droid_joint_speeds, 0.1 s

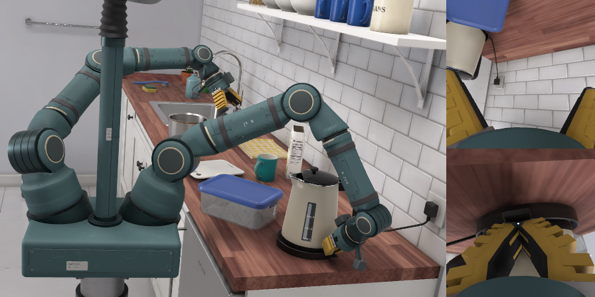R joints 112 34 -8 94 43 77 -163, -57 -611 957, 66 19 -73, -28 96 0, 0. L joints -29 68 53 58 -25 65 -53, 407 -389 1229, -32 -57 -76, 86 -51 3, 87. Torso joints 165. Camera -1371 -18 1624, 94 -19 -28, -17 -98 10

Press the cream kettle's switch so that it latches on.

[0.00, 0.00, 0.00, 0.00, 0.00, 0.00, 0.00, 1.00, 0.00, 0.00, 0.00, 0.00, 0.00, 0.00, 0.00, 0.00, 0.000]
